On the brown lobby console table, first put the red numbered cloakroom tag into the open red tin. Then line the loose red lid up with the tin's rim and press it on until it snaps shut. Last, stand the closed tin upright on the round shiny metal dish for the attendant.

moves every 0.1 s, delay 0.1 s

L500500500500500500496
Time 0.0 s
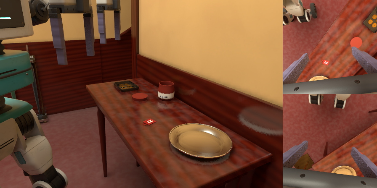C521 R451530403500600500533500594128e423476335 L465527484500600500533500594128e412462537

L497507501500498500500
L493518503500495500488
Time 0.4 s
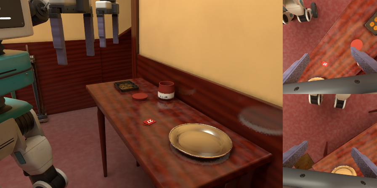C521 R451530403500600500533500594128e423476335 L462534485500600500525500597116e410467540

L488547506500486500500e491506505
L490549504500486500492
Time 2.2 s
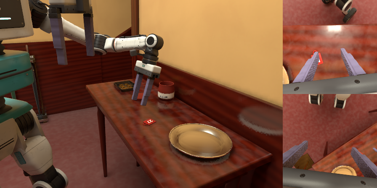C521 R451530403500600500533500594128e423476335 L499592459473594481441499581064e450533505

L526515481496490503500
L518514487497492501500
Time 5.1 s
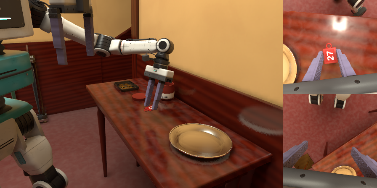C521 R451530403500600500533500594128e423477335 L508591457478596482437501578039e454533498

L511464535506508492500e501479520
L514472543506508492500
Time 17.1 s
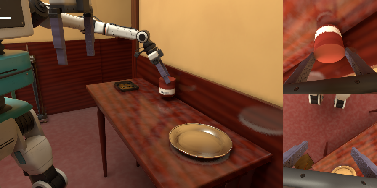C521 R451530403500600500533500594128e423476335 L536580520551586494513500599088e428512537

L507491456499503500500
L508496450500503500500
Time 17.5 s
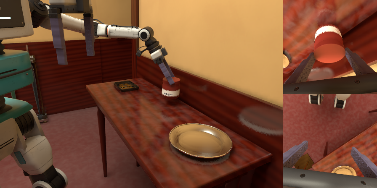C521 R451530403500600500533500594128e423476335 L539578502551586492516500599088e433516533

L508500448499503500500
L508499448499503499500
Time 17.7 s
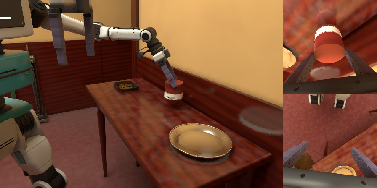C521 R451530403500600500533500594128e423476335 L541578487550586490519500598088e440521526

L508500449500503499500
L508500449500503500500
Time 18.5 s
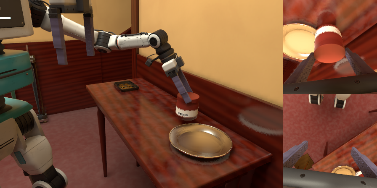C521 R451530403500600500533500594128e423476335 L549579441549586485528500596088e456529496

L508500449500503500500
L508502451e512495460
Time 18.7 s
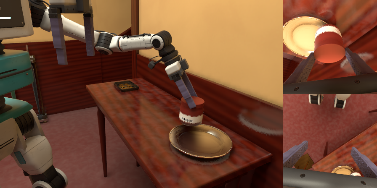C521 R451530403500600500533500594128e423476335 L551579430549586484530500595088e459529487

L507504454500502499500e509495461
L505505464500502499500e506496468
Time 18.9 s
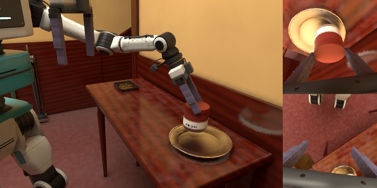C521 R451530403500600500533500594128e423476335 L552580419549586484531500595088e462528478

L503505476
L502503488499501500500
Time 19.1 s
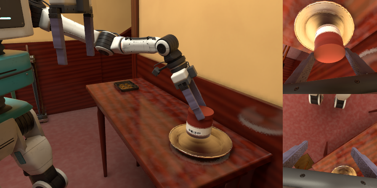C521 R451530403500600500533500594128e423476335 L553581414549586484532500595088e462527472

hold
hold
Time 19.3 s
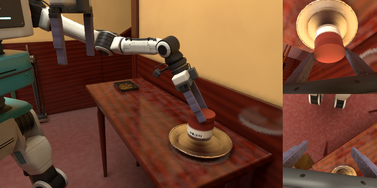C521 R451530403500600500533500594128e423476335 L553581413548586483533500594088e462527471

hold
hold
hold
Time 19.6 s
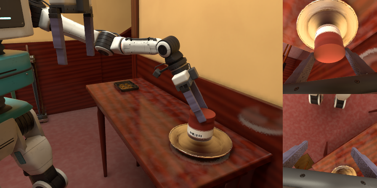C521 R451530403500600500533500594128e423476335 L553581413548586483533501594088e462527472

L500508500
L500516500
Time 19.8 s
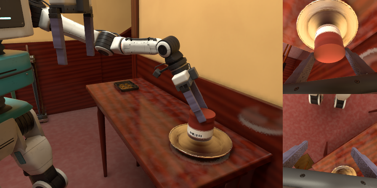C521 R451530403500600500533500594128e423476335 L553583413548586483533501594088e462527471

L500517500
L500511500500500500525
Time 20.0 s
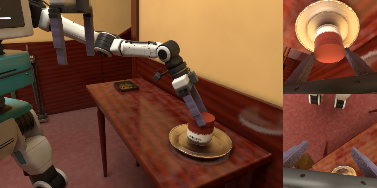C521 R451530403500600500533500594128e423476335 L554587413548586483533501594088e461529471

L499506500
hold
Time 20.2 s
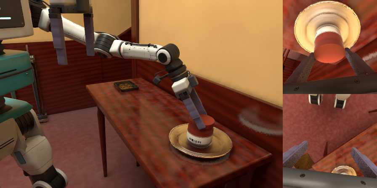C521 R451530403500600500533500594128e423476335 L553588413548586483533500595091e461529470

hold
hold
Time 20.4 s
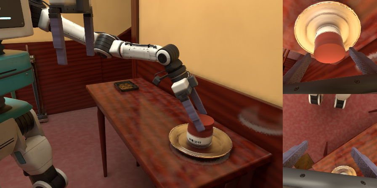C521 R451530403500600500533500594128e423476335 L553588413548586483533501594113e461529470

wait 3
L499489501
L496477501
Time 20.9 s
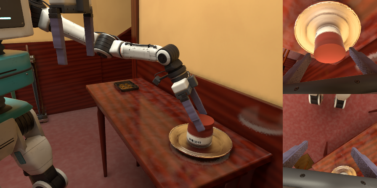C521 R451530403500600500533500594128e423476335 L553588413548586483533500594113e461529471

L490467502
L483463503501500500500
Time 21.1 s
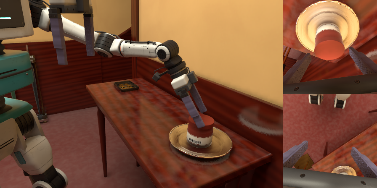C521 R451530403500600500533500594128e423476335 L552583413548586483533501594113e462528472

L476464503
L471470502
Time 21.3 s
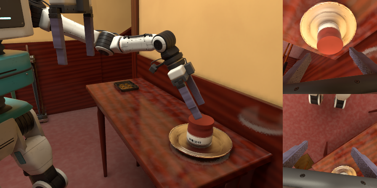C521 R451530403500600500533500594128e423476335 L547573414549586483533500594113e462527478

L474479502
L481487502e499497512
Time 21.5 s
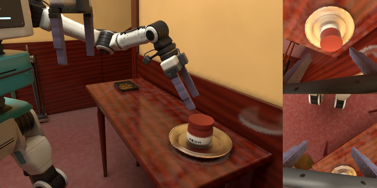C521 R451530403500600500533500594128e423476335 L541567414549585483533500594113e461527482

L490494501
hold
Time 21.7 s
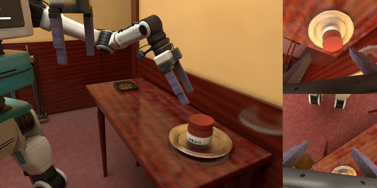C521 R451530403500600500533500594128e423476335 L538564414549586483533500594113e461526484

hold
L500500500
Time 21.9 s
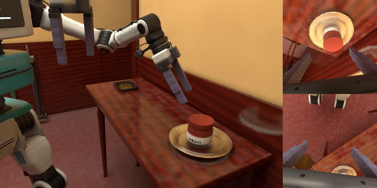C521 R451530403500600500533500594128e423476335 L537564414549586483533500594113e461526484

hold
hold
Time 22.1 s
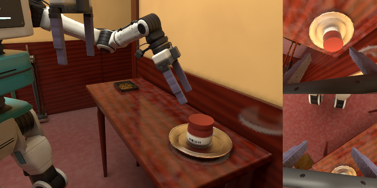C521 R451530403500600500533500594128e423476335 L537564414548586483533500594113e461526484

hold
hold
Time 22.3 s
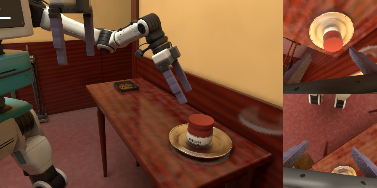C521 R451530403500600500533500594128e423476335 L537564414548586483533500594113e461526484

hold
hold
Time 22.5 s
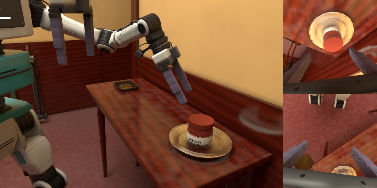C521 R451530403500600500533500594128e423476335 L537564414548586483533500594113e461526484

done
